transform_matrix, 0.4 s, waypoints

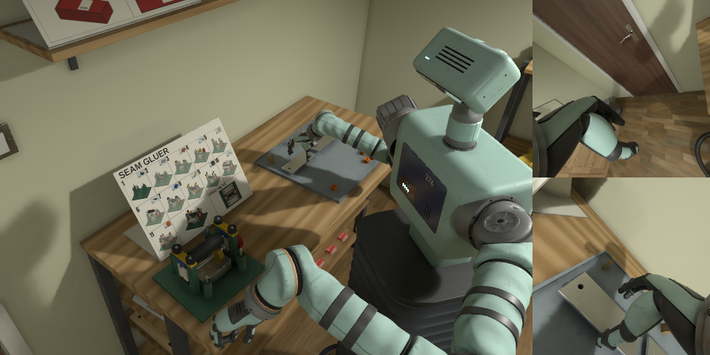R 162 -638 49, 0 0 -100, 62 -78 0, 68, tips 13 -1 104, 20 79 105, 5 80 105. L 558 232 292, 0 1 -100, -100 0 0, 20, tips 13 -16 104, 12 -62 105, 5 -36 62. Base. Camera 597 663 992, -18 -77 -61, -97 23 0
right matrix: 0.782 0.623 0.004 0.162 0.623 -0.782 -0.001 -0.638 0.003 0.003 -1.000 0.049; gripper: 0.068; thumb: 0.013 -0.001 0.104; index: 0.020 0.079 0.105; middle: 0.005 0.080 0.105
left matrix: 0.000 -1.000 -0.002 0.558 -1.000 0.000 0.007 0.232 -0.007 0.002 -1.000 0.292; gripper: 0.020; thumb: 0.013 -0.016 0.104; index: 0.012 -0.062 0.105; middle: 0.005 -0.036 0.062
base: 0.000 0.000 0.000

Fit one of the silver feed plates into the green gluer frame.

right matrix: 0.782 0.623 0.004 0.163 0.623 -0.782 -0.001 -0.638 0.003 0.003 -1.000 0.025
left matrix: 0.000 -1.000 -0.002 0.558 -1.000 0.000 0.005 0.232 -0.005 0.002 -1.000 0.292; gripper: 0.021
